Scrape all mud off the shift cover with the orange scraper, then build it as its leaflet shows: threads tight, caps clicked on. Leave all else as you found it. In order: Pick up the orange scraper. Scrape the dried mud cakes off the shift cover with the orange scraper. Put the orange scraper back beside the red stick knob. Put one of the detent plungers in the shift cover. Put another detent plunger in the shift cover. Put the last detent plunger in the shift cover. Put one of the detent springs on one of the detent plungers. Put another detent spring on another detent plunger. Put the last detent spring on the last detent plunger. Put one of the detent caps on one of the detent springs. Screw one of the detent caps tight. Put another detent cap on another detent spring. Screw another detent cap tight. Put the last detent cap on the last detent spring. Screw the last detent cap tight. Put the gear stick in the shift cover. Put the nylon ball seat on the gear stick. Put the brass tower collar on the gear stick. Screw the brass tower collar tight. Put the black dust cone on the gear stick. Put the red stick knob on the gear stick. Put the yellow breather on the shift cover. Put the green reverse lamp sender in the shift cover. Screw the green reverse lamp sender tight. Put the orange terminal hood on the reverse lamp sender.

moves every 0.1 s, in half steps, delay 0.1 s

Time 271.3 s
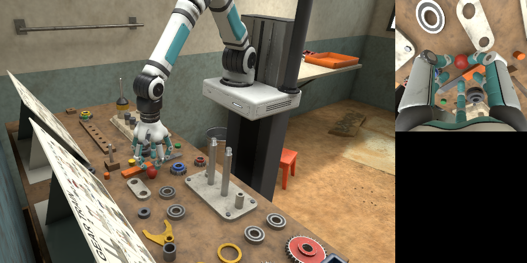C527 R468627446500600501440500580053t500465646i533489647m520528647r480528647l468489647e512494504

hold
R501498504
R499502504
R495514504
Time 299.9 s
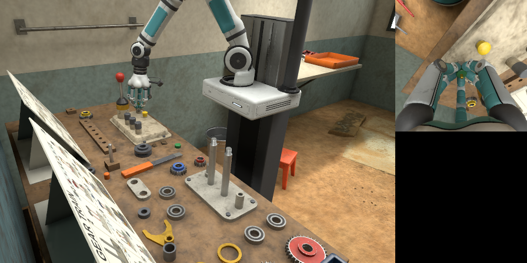C527 R436624564492599493406490466016t500485646i515495646m510514647r490514647l485495646e505484557

R500500500491602493500
R500498500492602494500
R500498500492602494500t500514492l518507489
R500500500489602493500
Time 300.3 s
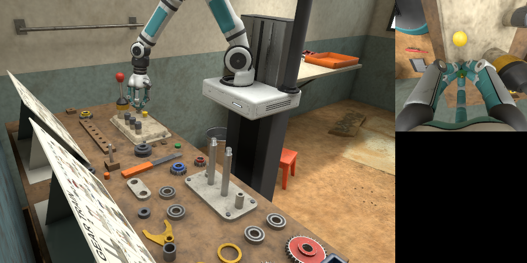C527 R436624563492599494410496543016t500485646i515495646m510513647r491514646l485496645e505484556

R500498500489602493500
R500500500492586494500t500509495i487506492m490488491r508488492l511504494
R500500500495546498500t500502499i498501499m498498499r501498499l502501499
R500498500496514501500t500500499i500501500m500501500r499500500l499500500
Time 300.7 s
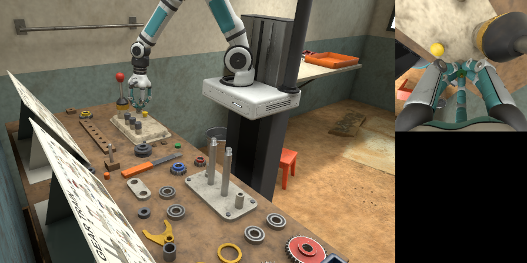C527 R436625563492599493462503592016t500484646i515494646m511512647r491514646l485496645e505484557

R501498502494502506500t500500499i501500499m500501500r499501500
R503498501495484510500t500500499m500501500
R503498501501442510500t500500499i501500500r499501500l500500499
R501498502508410510500t500497500i503499500m502503500r498503500l497499500
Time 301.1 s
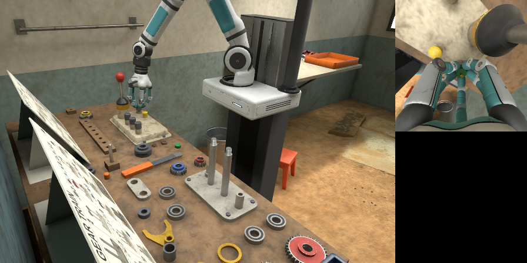C527 R436624563489599490463505593020t500482646i517494646m512514647r490515646l483495646e506483557

R500498500512400511500t500492500i507498500m504507499r495506500l492497500
R500498500513398512500t500492500i506498500m504506499r496505500l491497500
R502498499513396512500t500495500i504499500m502504499r497503500l495498500
R503500501512398511500m500501500l499499501
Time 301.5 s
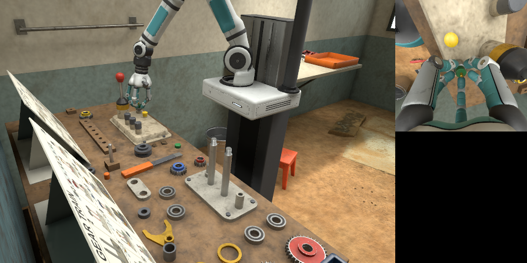C527 R436624563488599489411494544031t500476646i522493646m514519646r486520646l478493646e507483557

R503500501512398511500
R503498501512398511500
R502498499512398511500
R500498500512398511500t500501500
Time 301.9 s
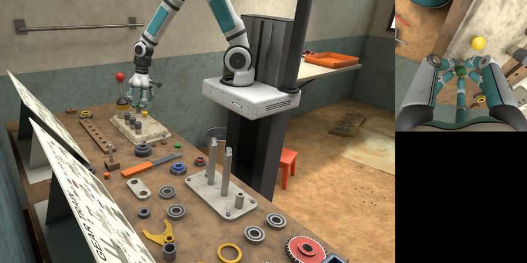C527 R436624564488599489407485468034t500474646i524492646m515520646r485520646l476492647e507483558

R500500500513398512500
R501500502513398512500
R503498501512398511500
R502498499512398511500
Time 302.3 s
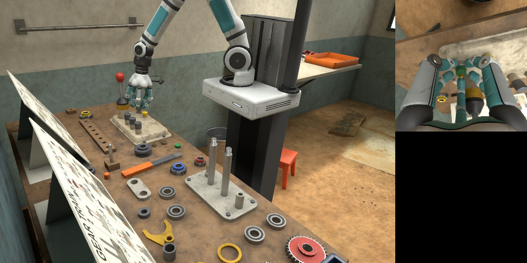C527 R436624564488599489458485410034t500475646i524492646m515520646r485520646l476492647e507483558

R502498499513398512500
R502498499513398512500
R500500500510420505500t500503500i497501500m498497500r502498500l503501500
R500502500509462497500t500506500i494502500m496495500r504495500l507502500
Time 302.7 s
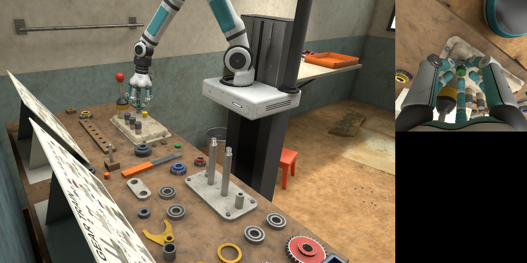C527 R436624563488599489535494407034t500475646i524492646m515520646r485520646l476492647e507483557

R500502500509492495500t500509500i491503500m494492500r506492500l509503500
Rt500506500i495502500m497495500r504495500l503501500
Rt500504498i493502497m496494497r504495497l507502497
Rt500503497i493502495m496494495r503496496l507502495
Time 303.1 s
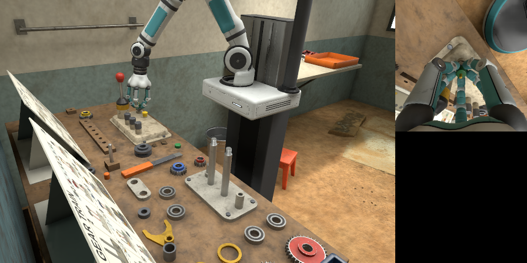C527 R436625563492599493550498414020t500482647i518494647m511515647r490515647l483494647e505484557

Rt500506497i491503495m495492495r504494496l509503495
Rt500507497i491503496m495493496r505493496l510503495
R500498500498506501500t500508497i491504496m495492496r505492496
R500498500495544498500t500508496i490504495m494491495r506491495l512504494
R500498500494584494500t500509496i488505494m493490494r506490494l513504494
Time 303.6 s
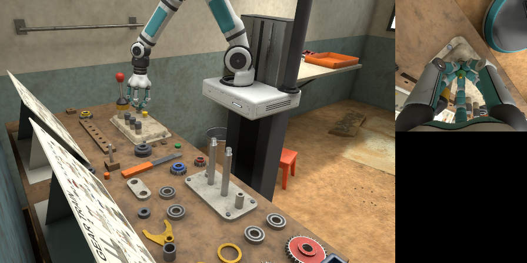C527 R436625563492599493549498413017t500483646i516494646m510514646r490514646l484495646e505484557

R500498500493600492500t500509495i487505493m492489493r507489493l514504493
R502498499492602494500t500510495i486505492m491488492r508488492l515504492
R502500499492602494500t500511494i485506491m491487491r508487492l516504491
R502500499491604493500i484506490m490486490r509486491l517505490
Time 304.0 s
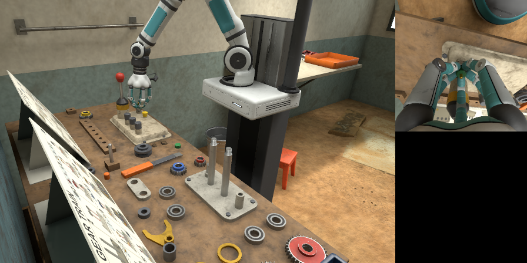C527 R436625564492599493480492402017t500484646i516494646m510514646r491514646l485495646e505484557

R502498499489604493500t500512493i483507489m489485489r509485490l518505489
R502498499489602493500t500513493i482507489m489484489r510484489
R502498499491602493500t500514492i481508487m488483487r510483488l519505488
R502498499491604493500i480508487m487482487r511482488l520505488
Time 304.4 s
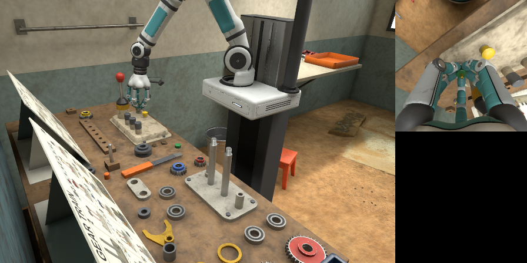C527 R436625564492599493422489438016t500484646i516495646m510514646r491514646l485495646e505484557

R500498500491604493500
R500498500491604493500
R502498499492602494500
R502498499490602495500
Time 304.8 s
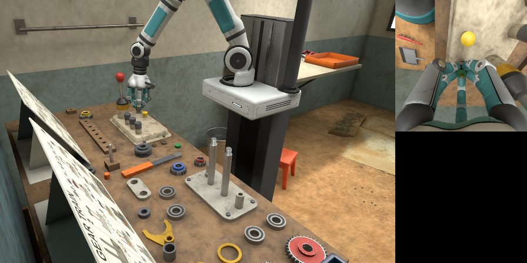C527 R436625564492600493401493512016t500484646i516495646m510513646r492513645l485496645e505484557

R500498500489604493500t500515491i478509485m485483485r509483488
R499498498489604493500
R499498498492590494500t500510494i485506491m490489491r506488493l513503493
R500498500493550498500t500503499i497502499m498497499r502497499l503501499
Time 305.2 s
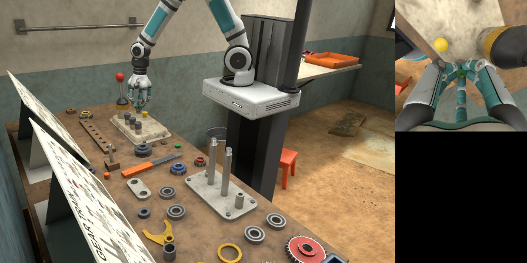C527 R436625564492599494447501585016t500484646i516494647m511512646r492514645l486496645e505484557

Rt500499500i501500500m500501500r500500501l499500500
R502498499493502505500m500501500
R502496499493488509500i501500499m500501499r499501499
R503498501500448511500t500499499m501501499r499501499l500499499
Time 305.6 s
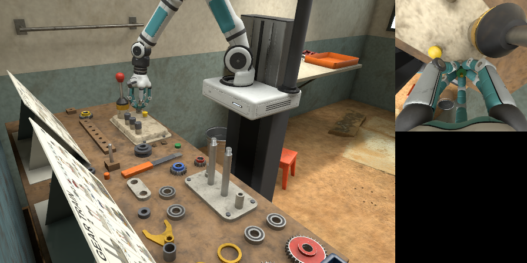C527 R436624564491599492467505594019t500482647i517493647m511514647r491515646l483496646e506484557

R500498500508412512500t500496499i504499499m502503499r498503499l498498499
R500498500510400511500t500493500i506498500m504506500r496505500l493497500
R500498500512398511500t500495501r495505501l492498501
R503500501512398511500t500497501i504499501m502504501r496503501l494499501
